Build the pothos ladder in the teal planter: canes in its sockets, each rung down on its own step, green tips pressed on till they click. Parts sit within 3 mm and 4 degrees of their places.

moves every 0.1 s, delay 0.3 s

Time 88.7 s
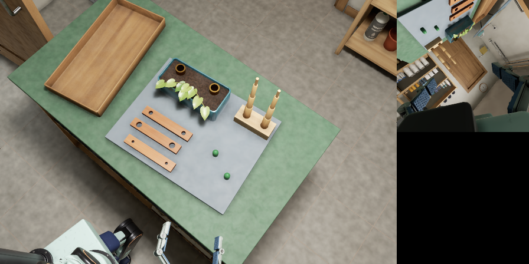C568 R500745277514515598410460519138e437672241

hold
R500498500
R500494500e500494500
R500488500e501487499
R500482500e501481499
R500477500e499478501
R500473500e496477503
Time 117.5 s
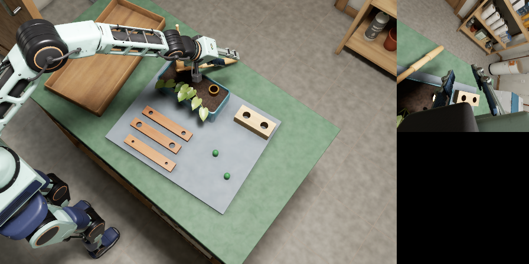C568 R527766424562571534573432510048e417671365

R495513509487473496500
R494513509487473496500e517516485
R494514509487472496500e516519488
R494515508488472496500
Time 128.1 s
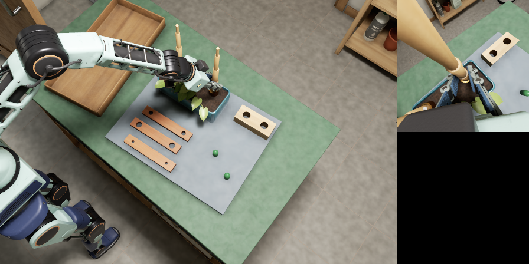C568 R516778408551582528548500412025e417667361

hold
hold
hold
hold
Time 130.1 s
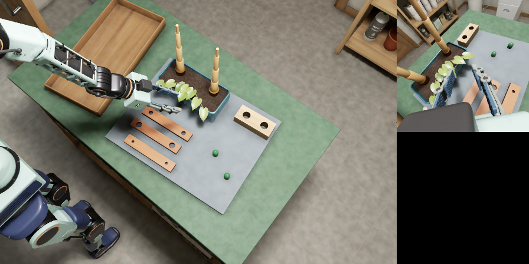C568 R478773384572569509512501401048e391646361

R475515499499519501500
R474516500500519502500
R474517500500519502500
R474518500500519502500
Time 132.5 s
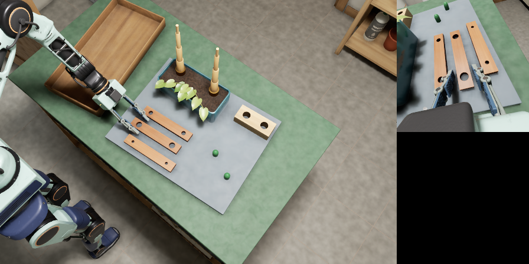C568 R447809382560569460445500417048e386676394

R500500499500500500461
hold
hold
hold
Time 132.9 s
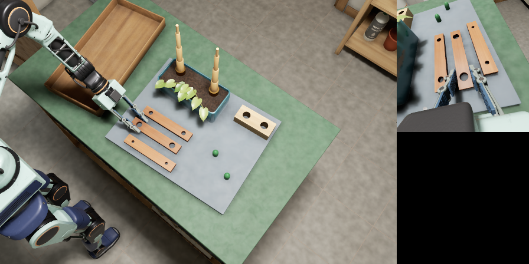C568 R447809382560569461445500416035e386676394

hold
R500487501
R501473501
R505461504
R509454508
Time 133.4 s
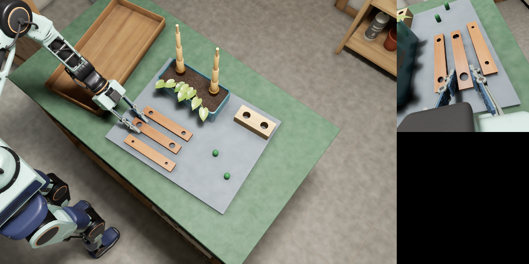C568 R447809382560569461445500416035e385675393

R512451513499502500500
R514450515
R514451514500501500500
R514451513500501500500
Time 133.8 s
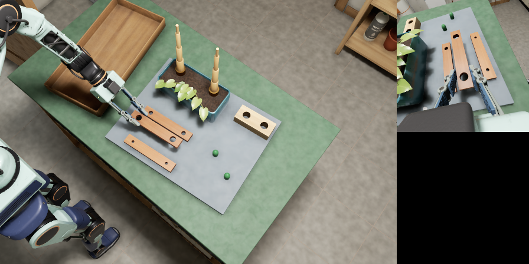C568 R450791385560570461445500416035e385661382

R513450511500502500500
R513449511
R514451513500501500500
R516453517500501500500
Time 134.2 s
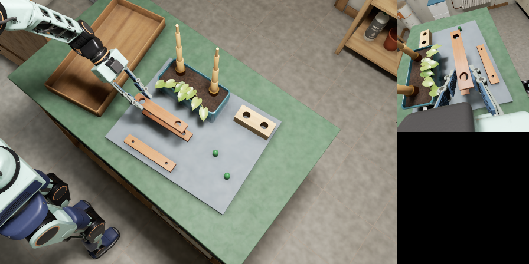C568 R456769391559570460443500418035e384650372

R518456522
R520458525499501499500
R522460528
R522462530e505511512
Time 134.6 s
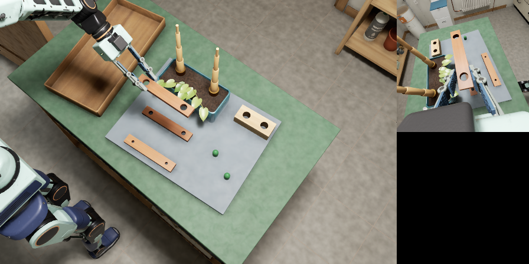C568 R463748397558571459442500419035e384646366

R523463530e506514515
R523462532e510518517
R524464532e514523520
R525465532
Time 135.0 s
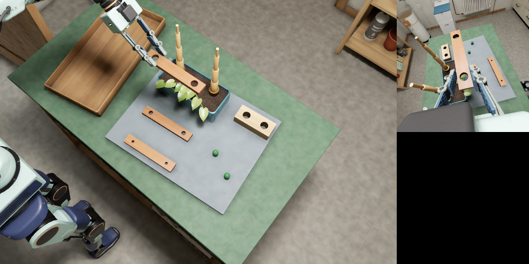C568 R472730409557570458441500419035e387651371

R522470529
R519475526
R513488517
R507501509
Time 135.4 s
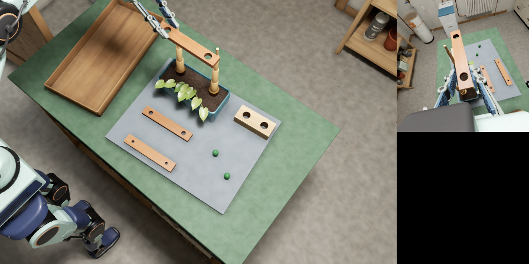C568 R482714423557571458441500419035e394664380

R503504503499500498500
hold
hold
hold
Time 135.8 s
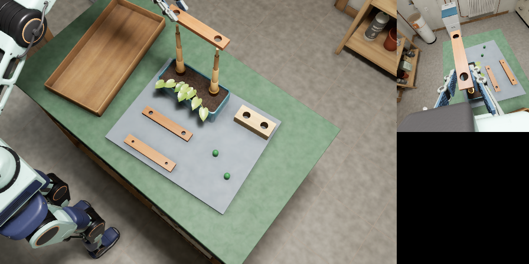C568 R486711429558570458441500419035e398673386

R499512501500499500500
R498525502500498500500
R499534501500498500500
R499538500
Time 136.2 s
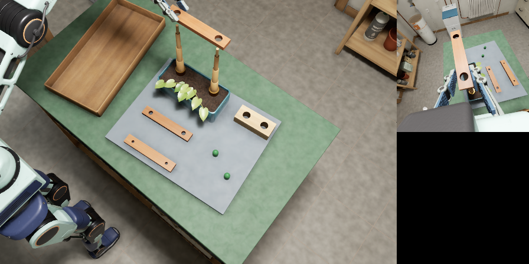C568 R486713429558570458442500419035e397673385

R500541499500499500500
R500541500
R500541500
R500539500e500510507
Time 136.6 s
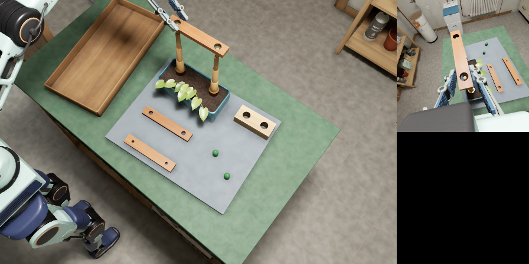C568 R486727429559569459443500418035e397671384

R500530500
R499521500
R500511500
hold
